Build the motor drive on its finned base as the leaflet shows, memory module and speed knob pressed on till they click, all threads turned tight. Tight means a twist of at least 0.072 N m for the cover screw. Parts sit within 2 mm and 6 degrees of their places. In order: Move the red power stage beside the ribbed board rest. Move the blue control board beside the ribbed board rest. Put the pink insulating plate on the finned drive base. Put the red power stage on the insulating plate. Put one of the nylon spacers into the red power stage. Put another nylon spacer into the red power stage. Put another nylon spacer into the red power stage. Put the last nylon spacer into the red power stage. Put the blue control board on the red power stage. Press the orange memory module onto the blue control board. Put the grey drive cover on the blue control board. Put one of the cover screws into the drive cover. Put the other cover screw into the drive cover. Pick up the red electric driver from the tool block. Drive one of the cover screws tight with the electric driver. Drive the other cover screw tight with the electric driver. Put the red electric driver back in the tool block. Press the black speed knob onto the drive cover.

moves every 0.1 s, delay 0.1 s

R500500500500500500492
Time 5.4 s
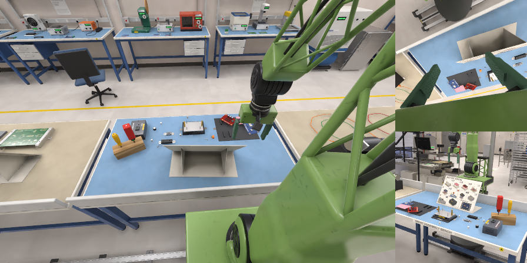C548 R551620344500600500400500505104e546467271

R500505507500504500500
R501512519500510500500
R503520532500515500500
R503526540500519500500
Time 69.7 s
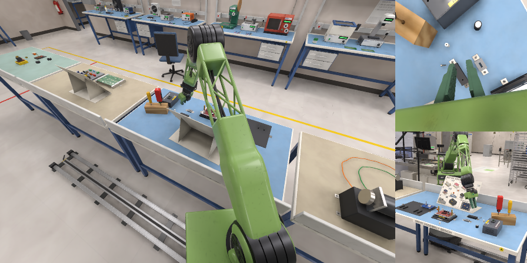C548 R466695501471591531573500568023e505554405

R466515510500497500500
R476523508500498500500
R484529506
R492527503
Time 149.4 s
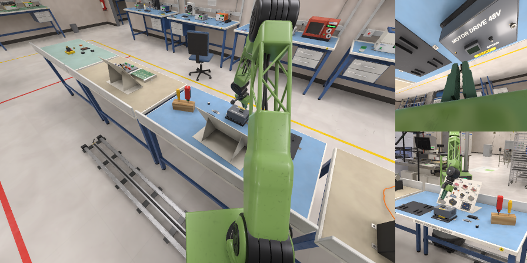C548 R594686471538591515452506587008e562533396

R507524499502507502500
R503521499501502501500
R500512500
hold
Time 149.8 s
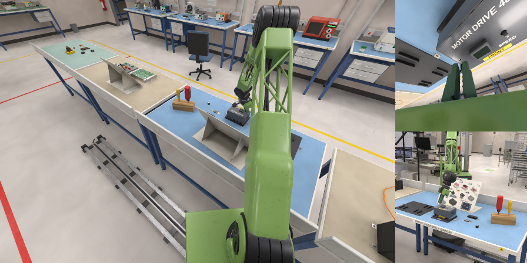C548 R598696470536592514463500593008e566540400

hold
hold
hold
R500501499
R500502498
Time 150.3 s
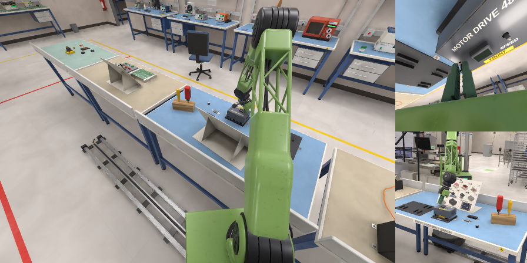C548 R597697470536592514463500593008e566540400

R500503499
R500504500
R500506500
R500506500
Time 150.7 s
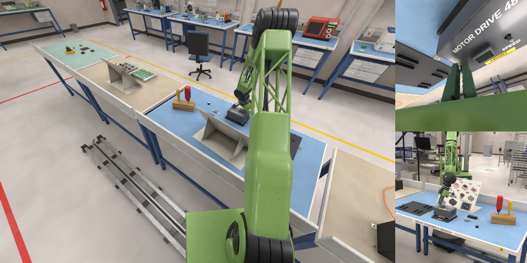C548 R597698470536592514463500593008e566541401

hold
hold
hold
hold
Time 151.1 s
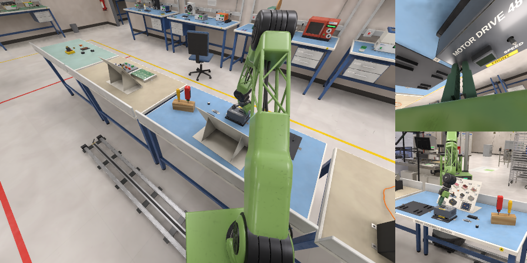C548 R597700470536592514463500593008e566542401

R500500500500500500510
R500500500500500500508
hold
hold
hold
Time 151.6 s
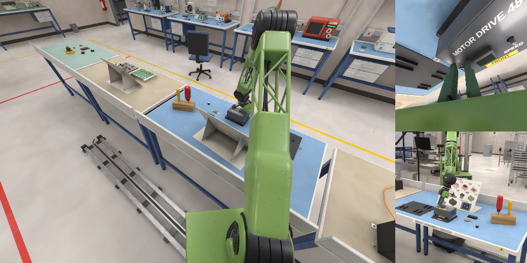C548 R597700470536592514463500593016e566542401

hold
R500494500
R500489499
R500492499
hold
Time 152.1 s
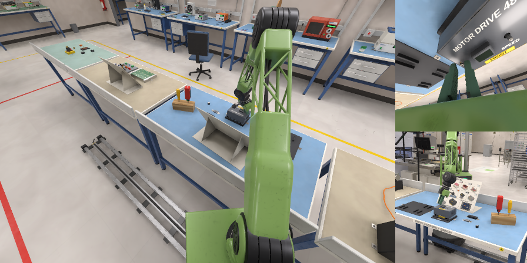C548 R597697469536592514463500593016e566540400

hold
hold
hold
R500500500
hold
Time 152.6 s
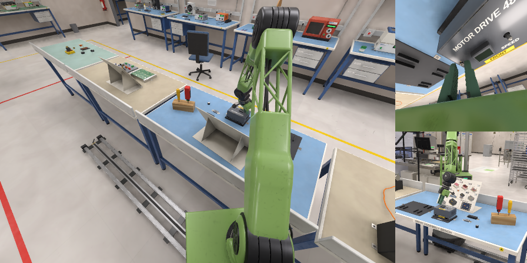C548 R597697469536592514463500593016e566540400

R501499500
hold
R500500500
R499498500500500500540
R500486500500500500540
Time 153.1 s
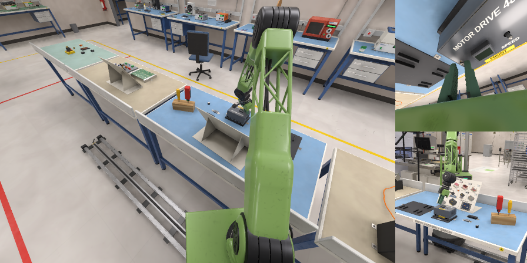C548 R598696469536592514463500593016e566540400

R499472500500500500540
R494461501500501501500
R488458504500502502500
R480463508500503502500
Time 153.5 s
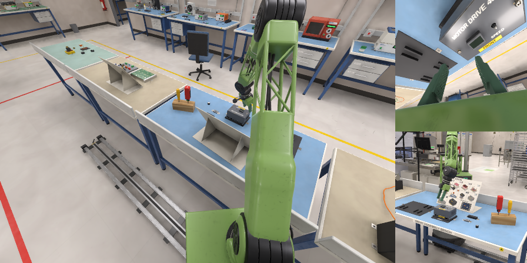C548 R596683470535593514464499593060e565533394

R472472511500504503500
R461483514500506504500
R453489517500507505500
R449492519500507506500
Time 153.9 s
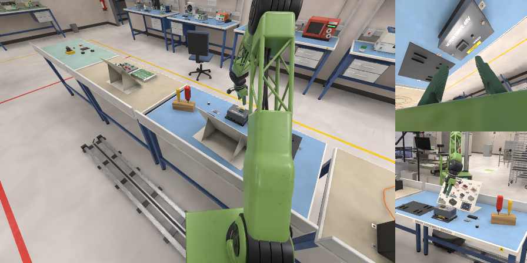C548 R581672475531594512471497596060e557526390

R449494519501507506500
R449495518501508505500
R448494518500508505500
R448494519499507506500
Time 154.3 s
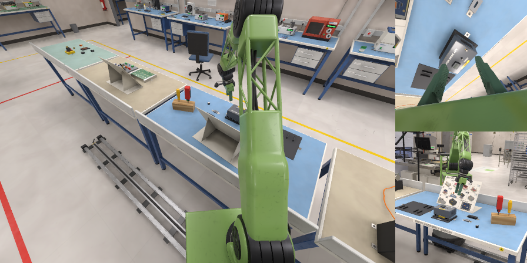C548 R558669484525596509483495598060e545529393

R448494519500507506500
R448494519500508506500
R448494518500508505500
R449495519499508505500
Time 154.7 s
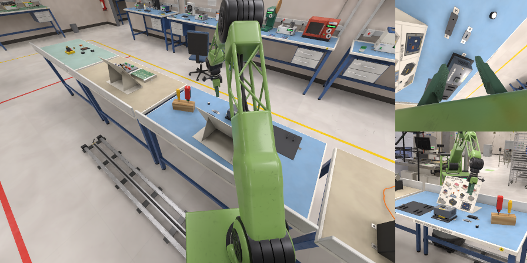C548 R535666492517598506495495600060e534533396

R448494519499508506500
R448494519499508506500
R448494518499507505500
R448494518499507505500
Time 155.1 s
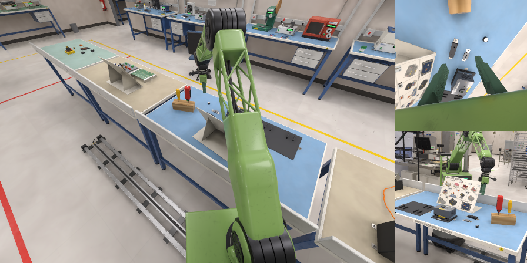C548 R511663501510599503508497600060e523541400

R449494519499508505500
R452494518499508505500
R456495516499507504500
R465496512500505503500
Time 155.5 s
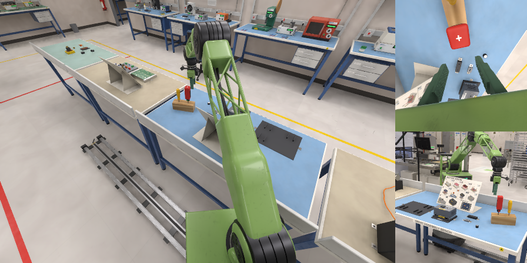C548 R489660509503600500520500598060e513551405

R474497509500504503500
R487498505
hold
hold
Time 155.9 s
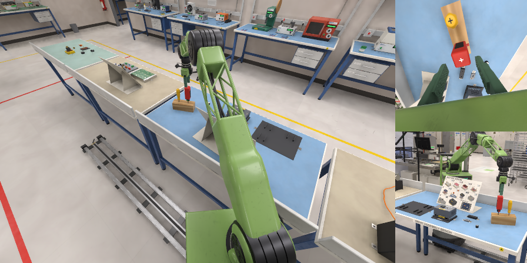C548 R480659512500600499525501597060e507557407

hold
R500510500
R500521500500499500500
R500528500
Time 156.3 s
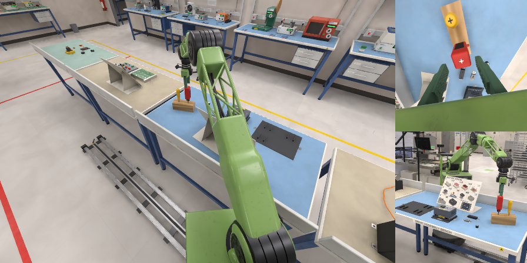C548 R480662512500600499524501597060e507558408

R500530499
R500527499500499500500
R500522500
R500515500
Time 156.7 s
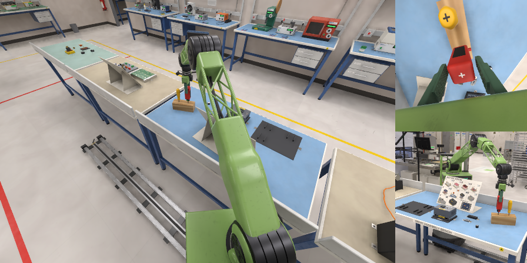C548 R480674512500600499523501597060e506563410

R500509500
R500504500
hold
hold
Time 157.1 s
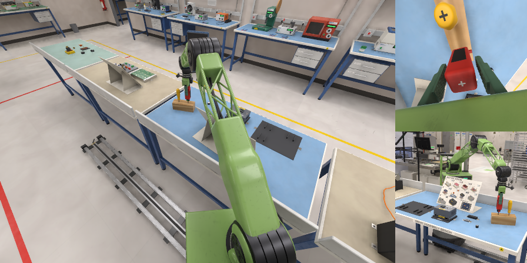C548 R480678512500600499523501597060e506565411

R500500500500500500460
R500500500500500500460
R500500500500500500460
R500500500500500500460
R500500500500500500490
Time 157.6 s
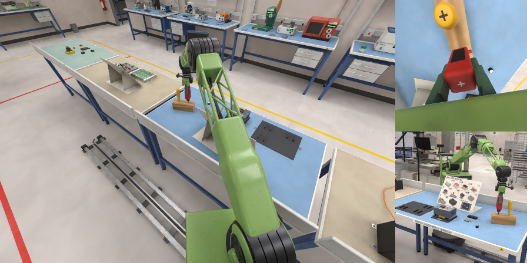C548 R480678512500600499523500597042e506565411

R500500500500500500490
R500500500500500500490
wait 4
R500486500
R500471500
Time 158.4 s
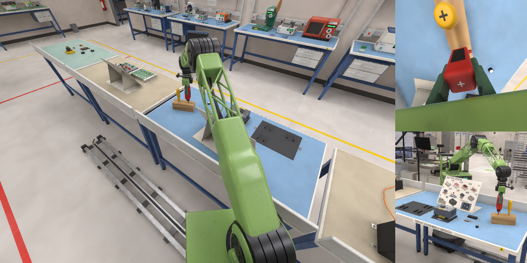C548 R480678512500600499523500597042e506565411

R500456499
R500450500
R502447500500501500500
R504448499
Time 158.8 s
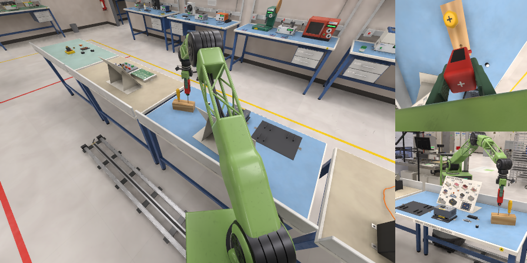C548 R480661512500600499523500597042e507557407

R510455498500503500500
R517464496500505500500
R526476494500508500500
R534485493500510500500
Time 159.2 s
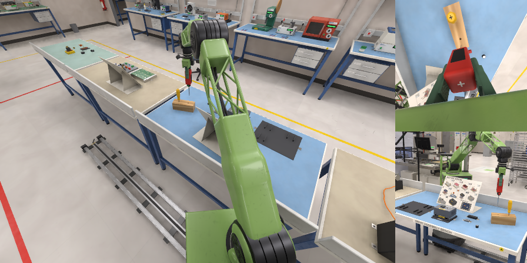C548 R485642510500600499527500596042e511548402

R542493491500512500500
R548497489500515500500
R551498487500516500500
R552498488500515500500
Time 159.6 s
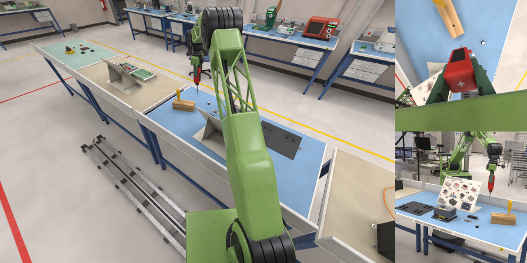C548 R503638506500600500545500589042e521539398

R551499488500515500500
R551499488499516500500
R552498488499516500500
R552499488500515499500
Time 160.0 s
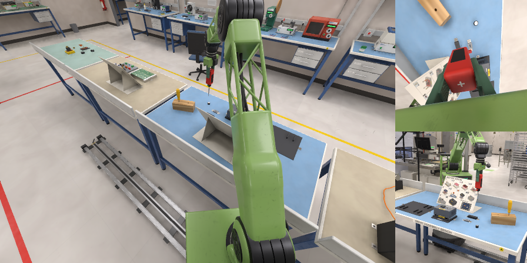C548 R526638501500600500566501575042e535531394

R551498488500515499500
R551498487500515500500
R551500488500515500500
R549501489500515500500
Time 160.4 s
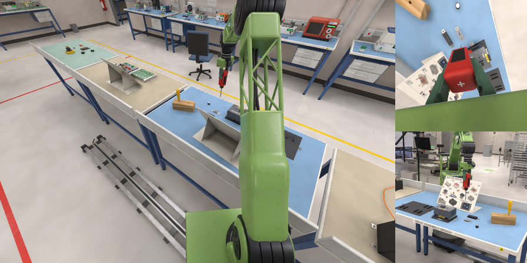C548 R549638495500600500582500558042e547526391

R541506490500513500500
R532514493500510499500
R522524495500507499500
R513529497500504500500
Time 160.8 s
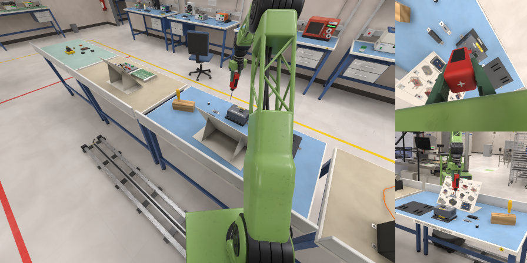C548 R567641491500600500591500541042e558525389

R507527498
R503521499
R500512500
hold
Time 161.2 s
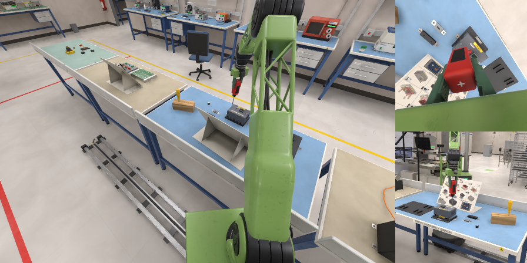C548 R571653490500600500593500537042e560529392

hold
hold
hold
R500502499
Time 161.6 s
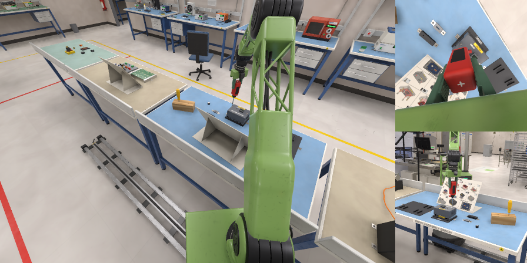C548 R571654490500600500593500537042e560530393

R500504498
R500506499
R500506500
R500506499
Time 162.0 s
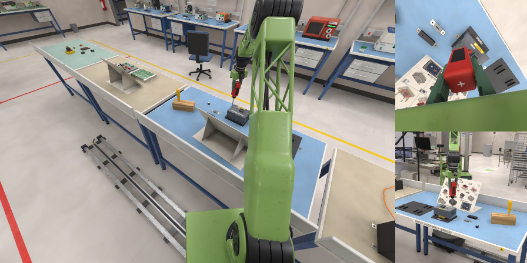C548 R571656490500600500593500537042e560530393

R500506500
R500507500
R500508500
R500509500
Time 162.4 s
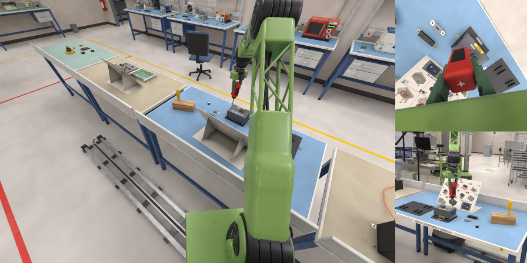C548 R571657490500600500593500537041e560531394

hold
hold
hold
hold
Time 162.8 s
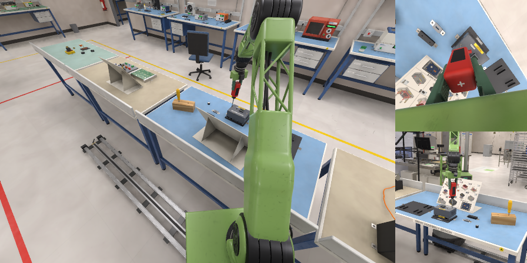C548 R571657490500600500593500537041e560531394

hold
hold
hold
R500509500
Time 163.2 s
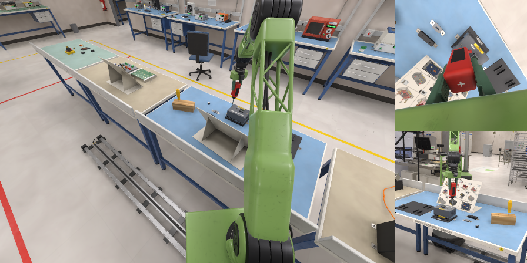C548 R571657490500600500593500537041e560531394

hold
hold
hold
hold
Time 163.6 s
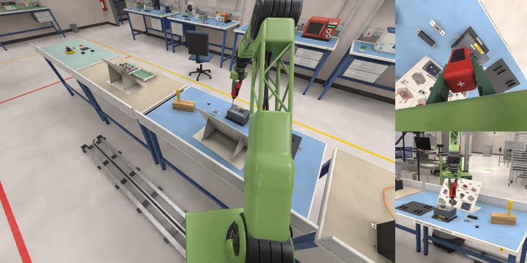C548 R571657490500600500593500537041e560531394

R500509500
hold
hold
hold
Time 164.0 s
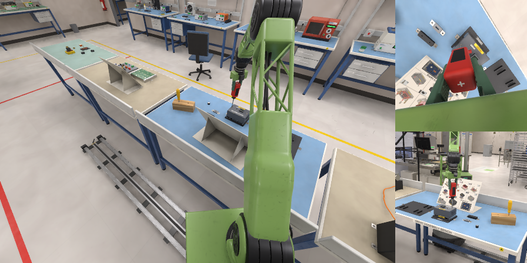C548 R571657490500600500593500537041e560531394

hold
R500509500
hold
hold
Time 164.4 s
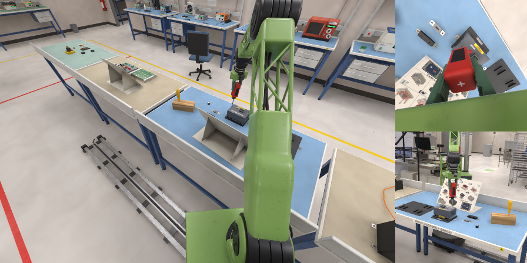C548 R571658490500600500593500537041e560531394

R500509500
hold
hold
hold
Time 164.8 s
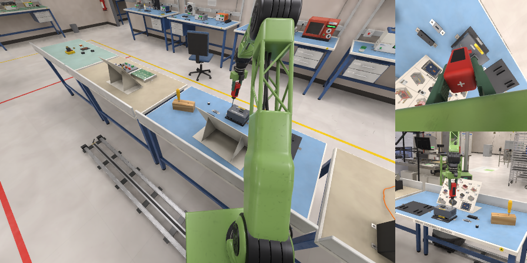C548 R571658490500600500592500539041e560531394

hold
hold
hold
hold
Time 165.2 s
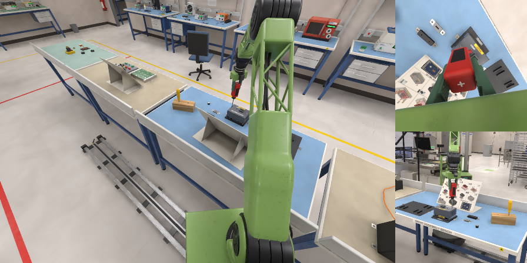C548 R571658490500600500592500539041e560531394

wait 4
R500508500500501500500
R500506500500500500500
R500504500500499500500
R500501500
R500496500499499500500
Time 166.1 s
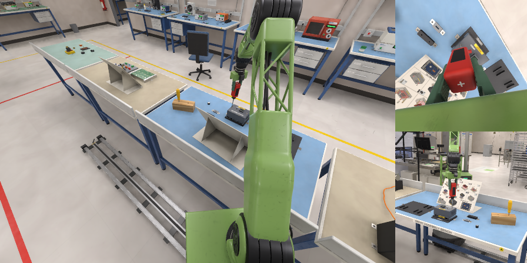C548 R571658490500600501592500540041e560531394

R500491500
hold
R500495499
hold
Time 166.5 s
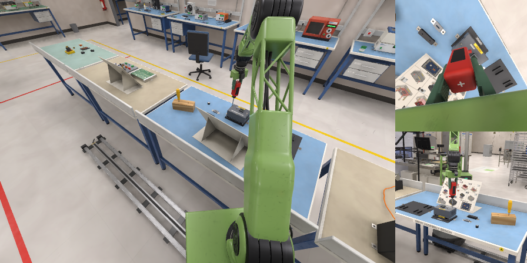C548 R571655490500600500591500541042e560530393

hold
R503489498
R507479495
R514477489501501500500
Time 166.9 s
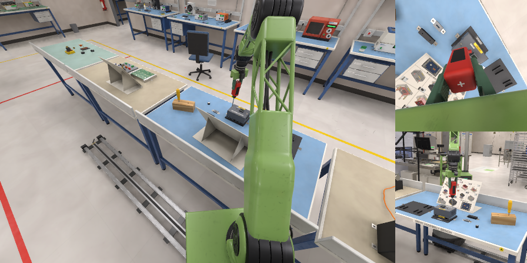C548 R572654489500600500591500541042e561529392

R521483483
R529489478500502500500
R535494473
R536499472500502500500
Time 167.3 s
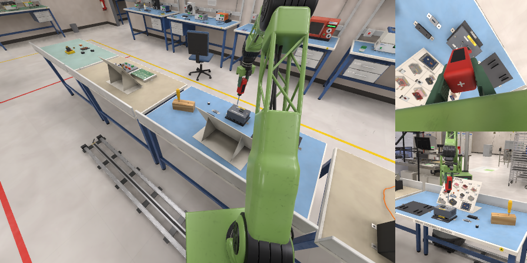C548 R581646482500600501592500539042e565522385

R533504473499502500500
R526509479499501500500
R518513486500501500500
R509515493
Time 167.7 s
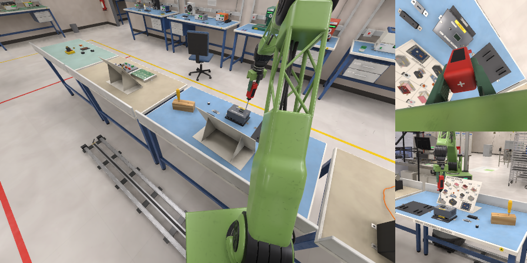C548 R595648471500600500593500537042e573518379

R503515497
R501509500
R500502500
hold
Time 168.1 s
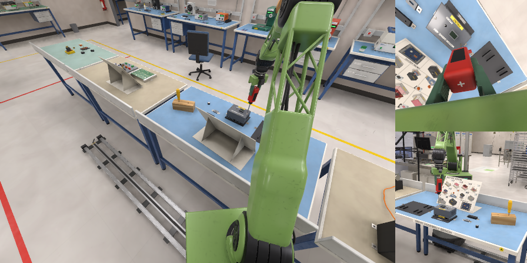C548 R598654469500600500593500536042e576520381

hold
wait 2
R500501499
R500504500
R500505500
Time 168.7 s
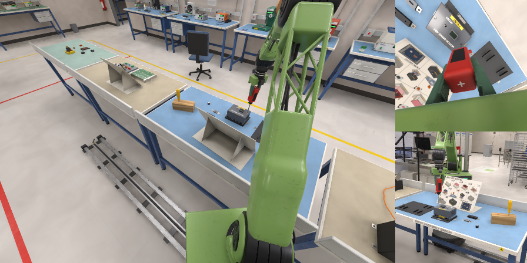C548 R598655469500600500593500536042e576520381

R500504500
R500503500
R500503500
R500505500
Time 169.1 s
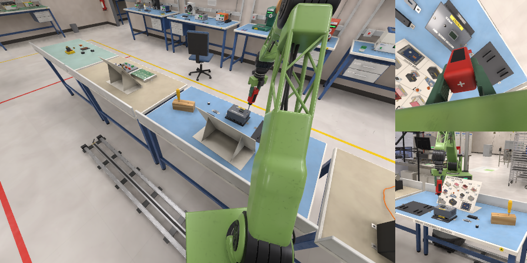C548 R598656469500600500593500536042e576521382

R500507500
hold
R500508500
hold
